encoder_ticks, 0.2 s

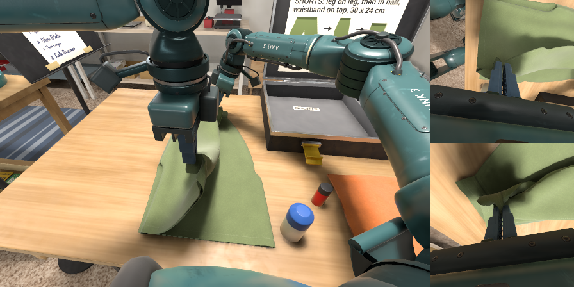R joints 101 32 -107 58 -64 72 -42, 630 -220 854, 14 28 -95, -89 46 1, 4. L joints 118 5 -90 98 119 -88 155, 328 -64 965, 0 0 -100, 89 -46 -1, 4. Torso joints 249. Base. Head -20 42. Camera 108 -29 1184, 70 -25 -67, -34 -94 0
3194,2417,833,2703,1320,2868,1572,4,3396,2103,1018,3160,3397,1042,3814,4,249,0,0,2048,1820,2525

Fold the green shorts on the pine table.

3189,2429,840,2710,1324,2855,1565,1,3393,2089,1016,3155,3394,1048,3820,1,250,0,0,2048,1822,2525
